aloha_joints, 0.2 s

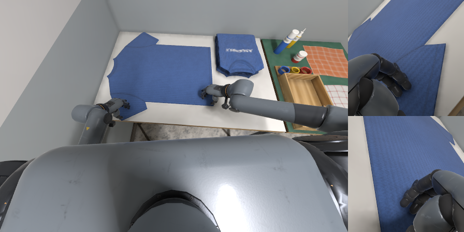R joints 15 80 -59 124 37 -26 25, 438 -227 18, 0 -1 -100, 74 67 -1, 43, tips 17 17 123, 26 77 125, 6 77 124, -15 77 121. L joints -30 27 -8 131 28 -60 -9, 384 268 21, 1 0 -100, -92 39 -1, 49, tips 17 -14 123, 27 -79 124, 6 -79 125, -16 -80 121. Torso joints 701. Base. Head -3 69. Camera 106 -3 630, 36 -2 -93, -6 -100 0
[-0.517, 0.472, -0.133, 2.294, 0.481, -1.040, -0.164, 0.51, 0.017, -0.014, 0.123, 0.027, -0.079, 0.124, 0.006, -0.079, 0.125, -0.016, -0.080, 0.121, 0.265, 1.398, -1.032, 2.161, 0.642, -0.451, 0.440, 0.45, 0.017, 0.017, 0.123, 0.026, 0.077, 0.125, 0.006, 0.077, 0.124, -0.015, 0.077, 0.121, 0.701, 0.000, 0.000, 0.000, -0.057, 1.199]

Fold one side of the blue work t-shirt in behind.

[-0.517, 0.471, -0.135, 2.288, 0.479, -1.035, -0.166, 0.51, 0.017, -0.014, 0.124, 0.026, -0.079, 0.125, 0.006, -0.080, 0.125, -0.016, -0.080, 0.121, 0.263, 1.389, -1.035, 2.152, 0.639, -0.450, 0.438, 0.45, 0.017, 0.017, 0.123, 0.026, 0.078, 0.124, 0.006, 0.077, 0.124, -0.015, 0.077, 0.121, 0.701, 0.000, 0.000, 0.000, -0.057, 1.199]
